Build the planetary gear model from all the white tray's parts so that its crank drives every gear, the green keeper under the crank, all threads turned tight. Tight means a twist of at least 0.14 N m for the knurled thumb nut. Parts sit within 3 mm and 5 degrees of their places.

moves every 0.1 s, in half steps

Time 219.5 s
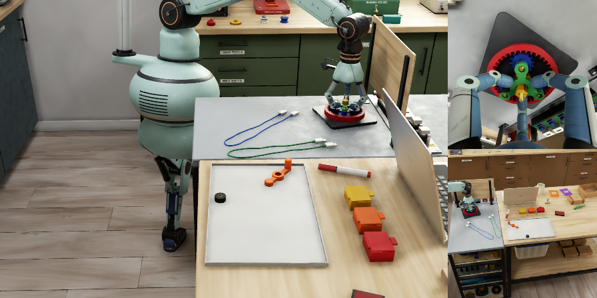C529 R597671643501600498597500525033t500475631i521512631m479512632e533583698

hold
Rt500503499i495497498m505497498
Rt500500499i499500500m501500500
Rt500498500i502501500m498501500
Rt500496500i504502500m497502500
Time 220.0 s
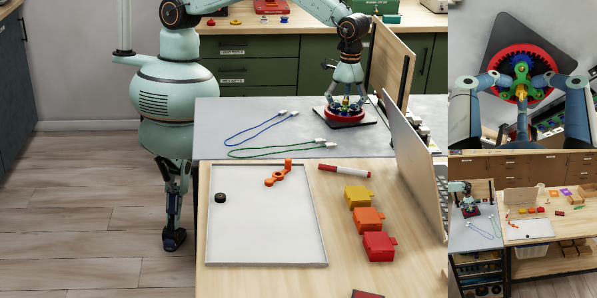C529 R597671643501600498597500525035t500473632i522512632m478513632e533583698

Rt500496501m497502500
Rt500497500
Ri502502500m498501500
Rt500499500i502501501m498501500
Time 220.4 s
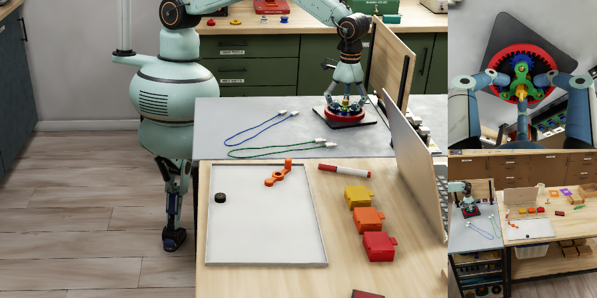C529 R597671643501600498597500525043t500469632i525514632m475514632e533583698

R500490500i502501501
R500474500502500501500i501501501
R497454501504500502500
R491436504
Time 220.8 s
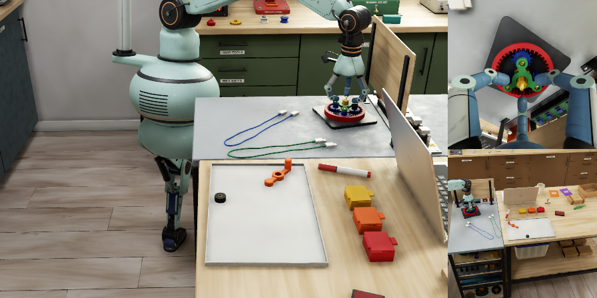C529 R597663643500600500597500525045t500469632i526515633m474515632e532582698

R479442514
R462466526
R459488529
R466496523
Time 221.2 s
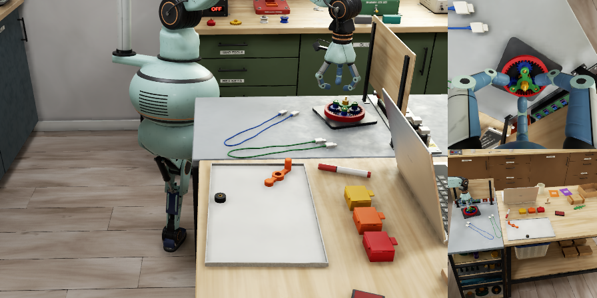C529 R589657648500600500597500526046t500469632i526515633m474515632e527570703

R479500514
R490500506
hold
hold
hold
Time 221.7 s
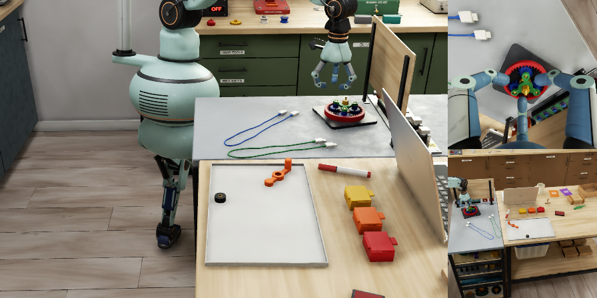C529 R587657649500600500597500525046t500469632i526515633m474515632e526567705

B498502500
B494507500
B488514500
B482522500
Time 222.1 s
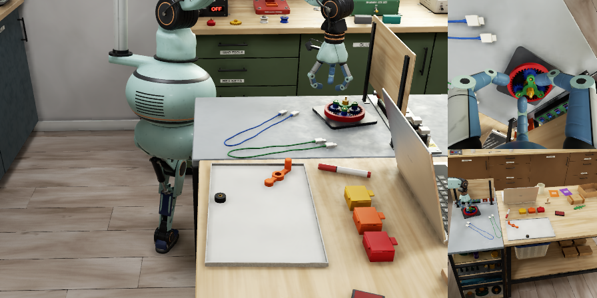C529 R583657648500600500597500525046t500469632i526515633m474515632e522567704

B478527500
B475531500
R500500500 B473532500
B473532500
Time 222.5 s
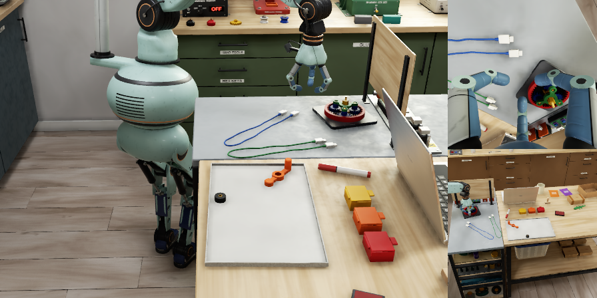C529 R565657643500600500597500525046t500469632i526515633m474515632e506567699

B475529500
B480525500
B484519500
B490512500
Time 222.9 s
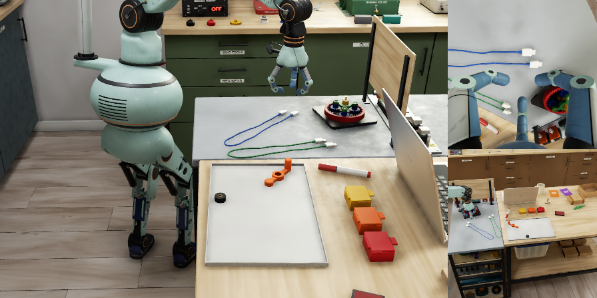C529 R553657640500600500597500525046t500469632i526515633m474515632e492567695

B495505500
B492501500
B480500500
B465502500
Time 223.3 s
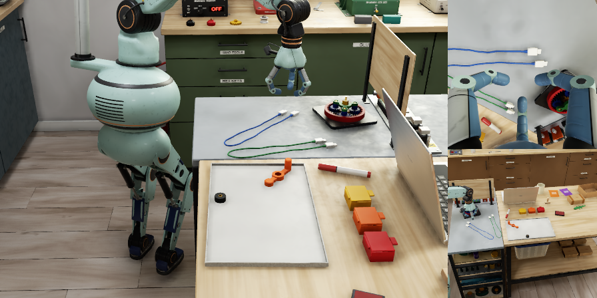C529 R550657635500600500597501526046t500469632i526515633m474515632e489567691

B452504500
B444505500
B441505500
B442504500
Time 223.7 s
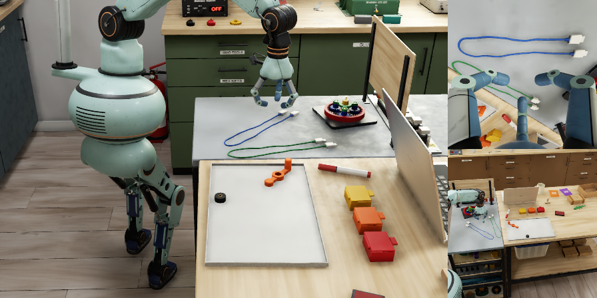C529 R538657613500600500597500525046t500469632i526515633m474515632e478567671

B447503499
B457503499
B469503500
B484502500
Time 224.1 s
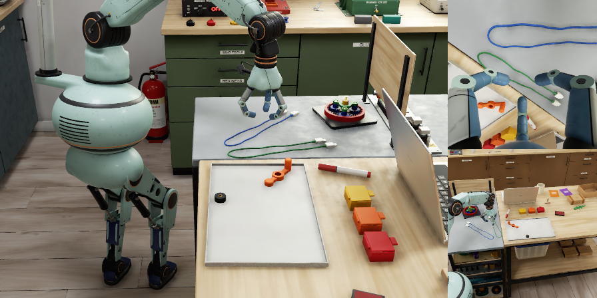C529 R530657598500600500597500525046t500469632i526515633m474515632e468567654

B492499500
B487495500
B473490500
B458486500
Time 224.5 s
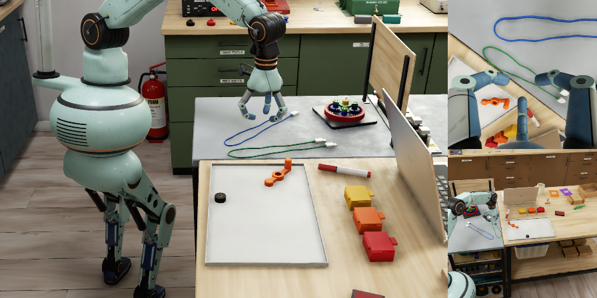C529 R529656590500600500597500525046t500469632i526515633m474515632e467567647

B449484500
B446483500
B450484501
B458487501
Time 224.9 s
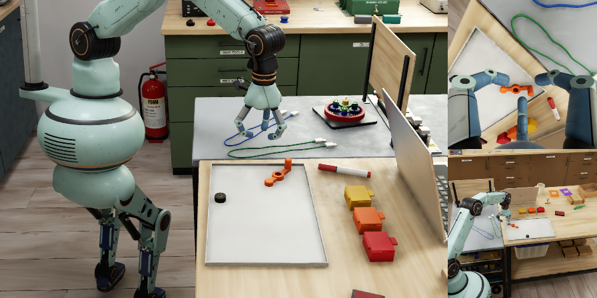C529 R526657568500600500597500525046t500469632i526515633m474515632e465567624

B471491500
B486495500
hold
hold
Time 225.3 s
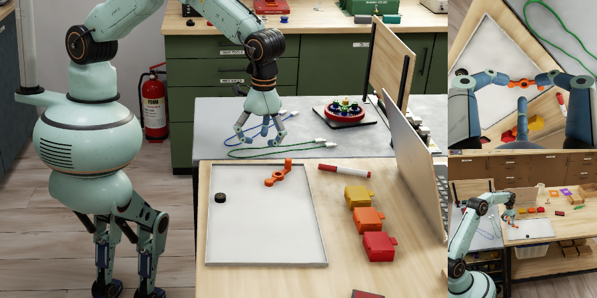C529 R526657559500600500597500525046t500469632i526515633m474515632e464567615

hold
hold
hold
hold
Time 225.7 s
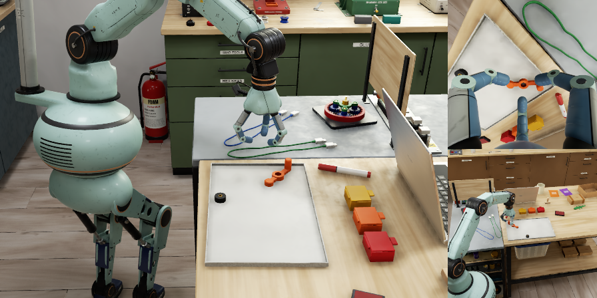C529 R526657560500600500597500525046t500469632i526515633m474515632e464567615

hold
R516502486500522500500
R530504470500546500500
R542512461500560500500
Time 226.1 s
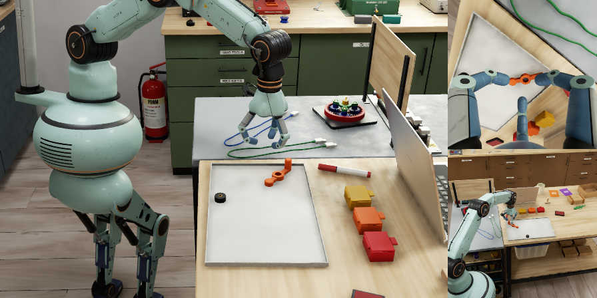C529 R530657556499600500600501503046t500469632i526515633m474515632e466572613

R546520458498568499500
R536528469499572497500
R520528483499572497500
R508516493499564497500
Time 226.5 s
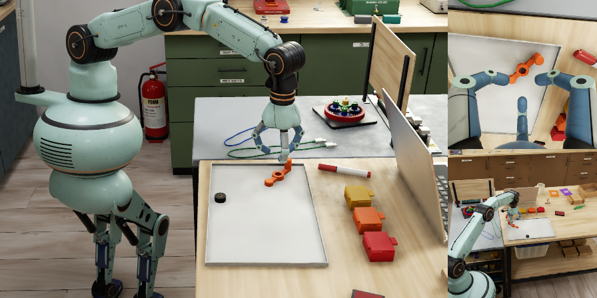C529 R536663550500600500588500452046t500469632i526515633m474515632e471586606

R501506498500552500500
R500500500500530500500
hold
hold
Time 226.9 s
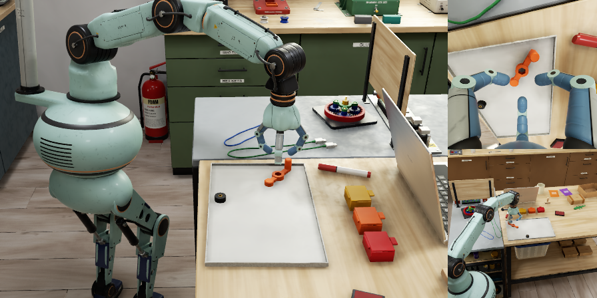C529 R536663550500600500577500436046t500469632i526515633m474515632e471586606

R500500500500500500500
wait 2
R500520500
R502542501
R503558499
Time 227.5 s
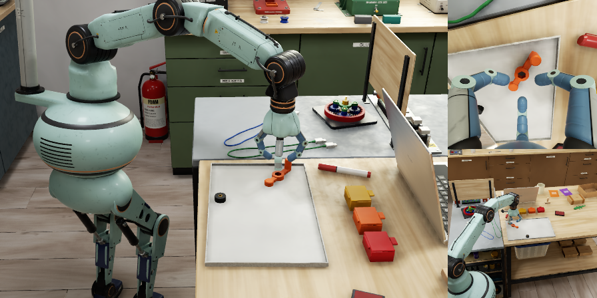C529 R537669550499600500577501436046t500469632i526515633m474515632e472588606

R503560499
R502552501
R499536502
R499518502
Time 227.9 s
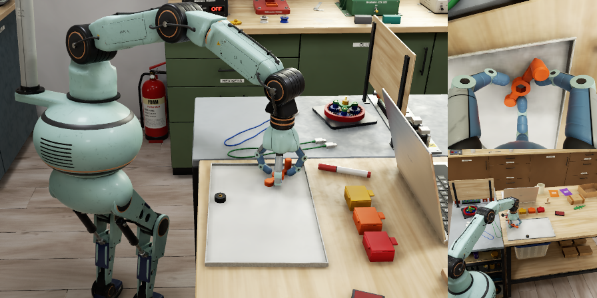C529 R537679550499600500577501436046t500469632i526515633m474515632e473593605

hold
Ri501500500
hold
Rt500504500i496498500m504498500
hold
Ri496498500m504498500
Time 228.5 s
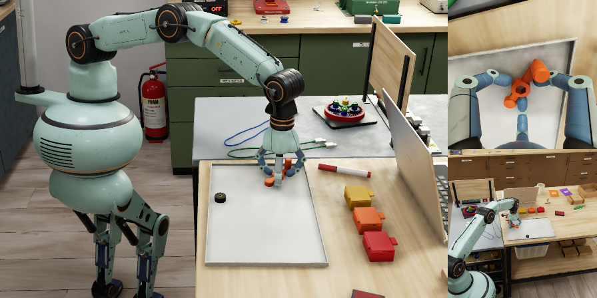C529 R537679551500600500577500436039t500472632i523514632m477514632e473593605

Rt500505500i496497500m504498500
Ri496497500m504498500
Rm504498500
Rt500498500i499499500m504497500
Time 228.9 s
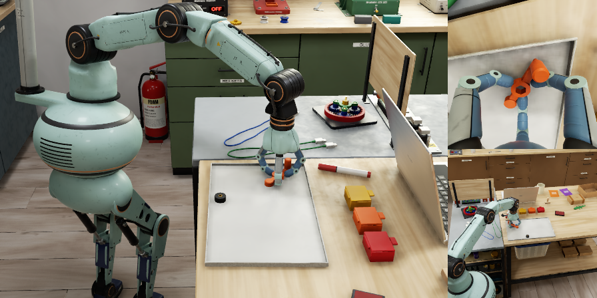C529 R537679551500600500577500436031t500475633i520512633m480512633e473593605

Ri501500500m504497500
Rm504497500
Rm504497500
Rt500503500i497499499m502499499
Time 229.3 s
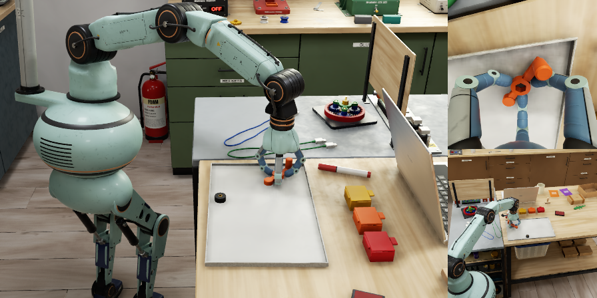C529 R537679551500600500577500436030t500473632i521512632m484509633e473593605

Rt500506498i493496497m505497496
Rt500506498i492496497m505497496
Ri496497498m503498498
Ri495496498m504497498
Rt500506498i494496497m505497497
Rt500506497i494495496
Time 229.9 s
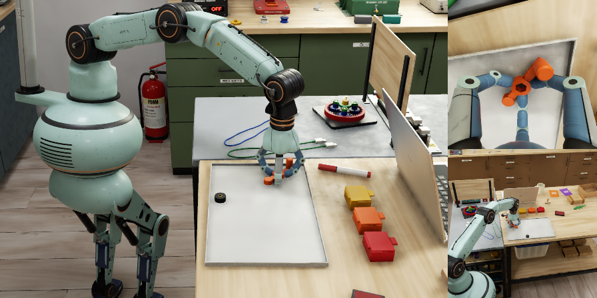C529 R537679551500600500577500436026t500475632i518511632m485509632e473593605

R501498498
R501486498
R500470500500502500500
R496448503500510500500
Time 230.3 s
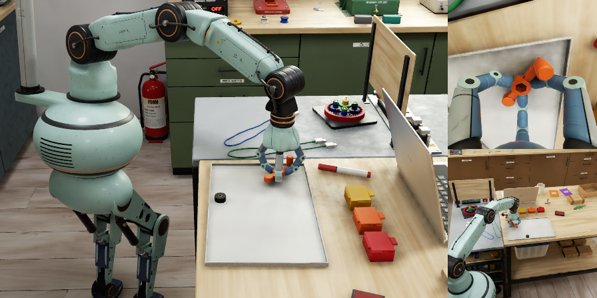C529 R537677550500600500577500436026t500476632i518511632m485509632e473591605

R492432507500518500500
R478434518500524500500
R464442527500526500500
R460458531500528500500t500506497i493494496
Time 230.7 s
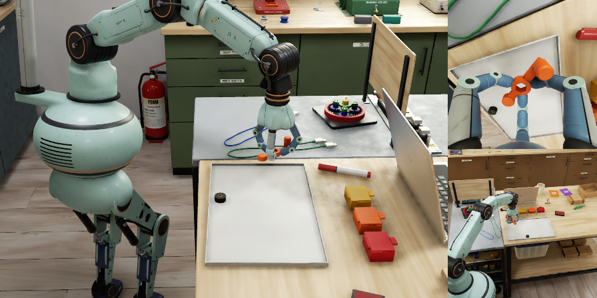C529 R534664553500600500567500426026t500476632i518511632m485509632e469578609

R460478531500528500500t500507497i492494495m507496496
R468492524500526500500t500506497i493494496m506496497
R478498518502520501500t500507496i492494495m507496496
R488500510502512501500t500506497i494495496m505497497
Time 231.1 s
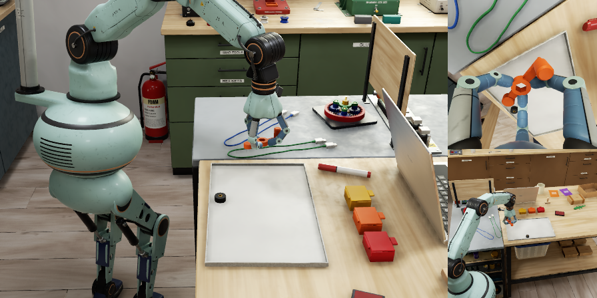C529 R525659559500600500550500413026t500476632i518511632m485509632e464568615

hold
hold
B501500500
B508503500
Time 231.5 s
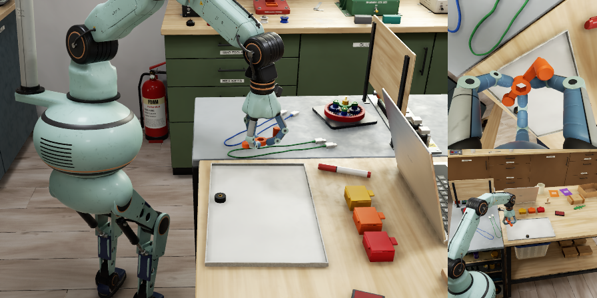C529 R525659560500600500548500412026t500476632i518511632m485509632e464567615

B522507500
B536511499
B547515499
B552517499
